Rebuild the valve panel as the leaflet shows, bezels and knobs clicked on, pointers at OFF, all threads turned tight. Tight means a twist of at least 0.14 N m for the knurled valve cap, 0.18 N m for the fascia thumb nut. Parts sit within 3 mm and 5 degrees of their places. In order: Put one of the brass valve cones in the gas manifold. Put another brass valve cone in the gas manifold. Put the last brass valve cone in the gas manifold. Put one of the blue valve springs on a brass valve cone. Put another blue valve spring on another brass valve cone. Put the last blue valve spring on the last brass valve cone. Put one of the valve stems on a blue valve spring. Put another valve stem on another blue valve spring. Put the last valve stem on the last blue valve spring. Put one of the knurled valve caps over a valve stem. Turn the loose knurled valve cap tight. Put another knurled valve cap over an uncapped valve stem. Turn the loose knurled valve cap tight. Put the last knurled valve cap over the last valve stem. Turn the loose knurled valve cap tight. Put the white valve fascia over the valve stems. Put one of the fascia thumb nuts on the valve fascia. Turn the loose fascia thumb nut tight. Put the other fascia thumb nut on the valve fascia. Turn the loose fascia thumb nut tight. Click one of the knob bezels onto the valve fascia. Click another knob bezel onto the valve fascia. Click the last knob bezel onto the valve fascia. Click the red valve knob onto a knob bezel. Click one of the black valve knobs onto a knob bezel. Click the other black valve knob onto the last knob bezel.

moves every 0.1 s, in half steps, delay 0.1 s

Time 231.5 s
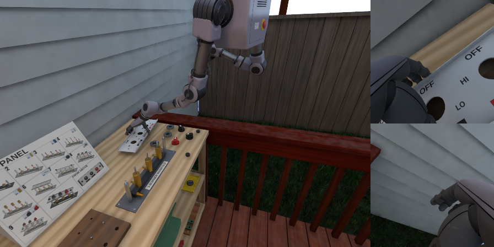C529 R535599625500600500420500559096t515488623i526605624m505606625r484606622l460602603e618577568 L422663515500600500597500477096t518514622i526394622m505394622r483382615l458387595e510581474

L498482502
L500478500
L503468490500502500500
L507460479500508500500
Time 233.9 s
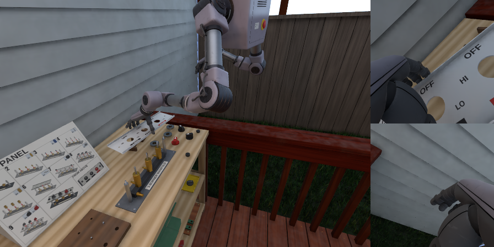C529 R530599623500600500418500557096t515488623i526605624m505606625r484606622l460602603e616577569 L443628463500600500583500444096t518514622i526393622m505394623r483382615l458387595e526561400

B498515559
B497517564
B497516560
B498513549
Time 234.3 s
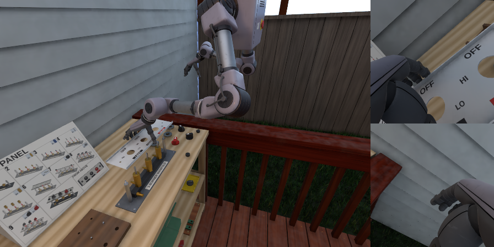C529 R507599609500600500409500542096t515488623i526605624m505606625r484606622l460602603e600577570 L448628436500600500591500459096t518514622i526393622m505394623r483382615l458387595e541561389

B499508532
hold
hold
hold
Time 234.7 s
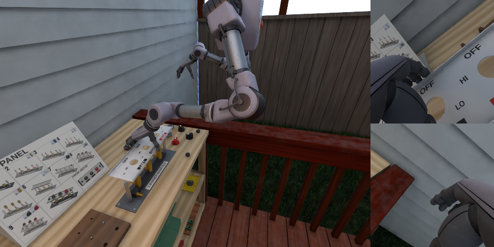C529 R499599603500600500407500537096t515488623i526605624m505606625r484606622l460602603e594577570 L451628427500600500593500464096t518514622i526393622m505394623r483382615l458387595e546561386

hold
hold
hold
L501508498
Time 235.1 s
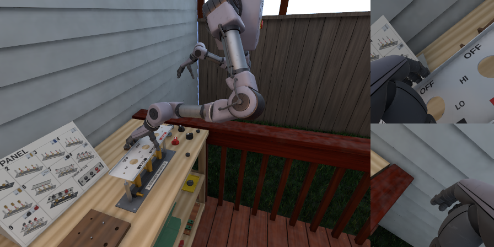C529 R500599604500600500407500537096t515488623i526605624m505606625r484606622l460602603e595577570 L451628428500600500593500464096t518514622i526393622m505394623r483382615l458387595e546561386

L501518498
L501524498
L500522500
L498512499
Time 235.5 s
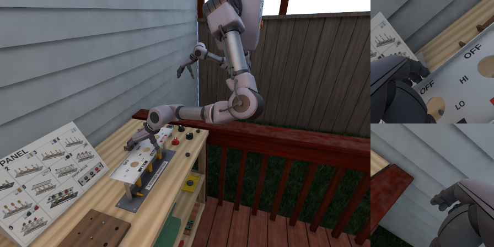C529 R500599604500600500407500537096t515488623i526605624m505606625r484606622l460602603e595577570 L451632428500600500593500464096t518514622i526393622m505394623r483382615l458387595e547564389

L500504500
hold
hold
hold
L498502499497502501500
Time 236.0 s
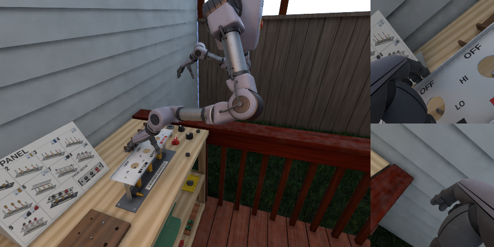C529 R500599604500600500407500537096t515488623i526605624m505606625r484606622l460602603e595577570 L451633428500600500593500464096t518514622i526393622m505394623r483382615l458387595e547564390

L498506499
L500508500496502500500
L500508500496502500500
L498510499
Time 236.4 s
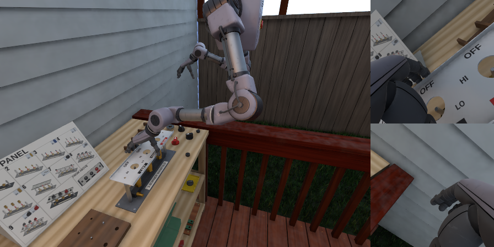C529 R500599604500600500407500537096t515488623i526605624m505606625r484606622l460602603e595577570 L451635427499600498593500463096t518514622i526393622m505394623r483382615l458387595e547565391

L498510499497502501500
L498508499
L500508500499500502500
L500508500
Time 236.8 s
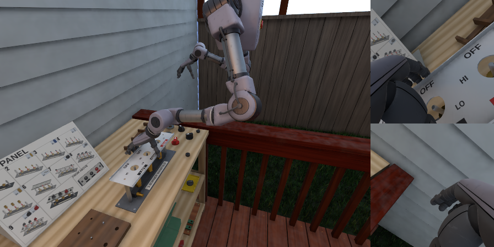C529 R500599604500600500407500537096t515488623i526605624m505606625r484606622l460602603e595577570 L451637427499600496592500462096t518514622i526393622m505394623r483382615l458387595e547567394

L500508500
L500508500
L500510500
L500510500
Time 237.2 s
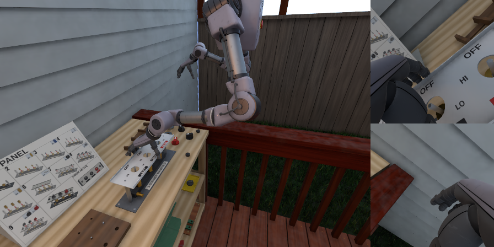C529 R500599604500600500407500537096t515488623i526605624m505606625r484606622l460602603e595577570 L451639427498600496592500462096t518514622i526393622m505394623r483382615l458387595e548568395

L498508499
L498508499
L500508500
L500508500
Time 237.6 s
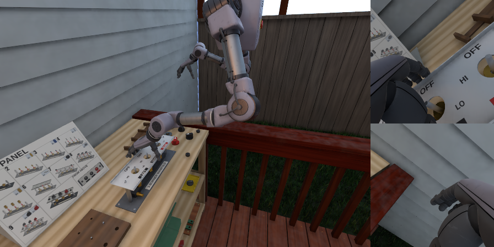C529 R500599604500600500407500537096t515488623i526605624m505606625r484606622l460602603e595577570 L451641427498600496592500462096t518514622i526393622m505394623r483382615l458387595e548569396

L500508500
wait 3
L501504498t500484504i499509502m500508501
L501502498t500501500i500501500m500501500
Li500499500m500499500r500499499l500499499
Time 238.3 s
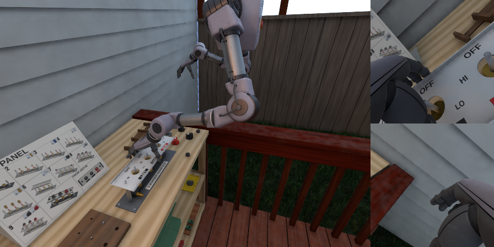C529 R500599604500600500407500537096t515488623i526605624m505606625r484606622l460602603e595577570 L451643427498600496592500462096t518515621i526393621m505393622r483382615l458387595e548569397

Lt500500499i500499500
Li500499499m500499499r500498499l500498499
Lt500500499m500499499r500498499l500498499
L500498500m500499499r500499500
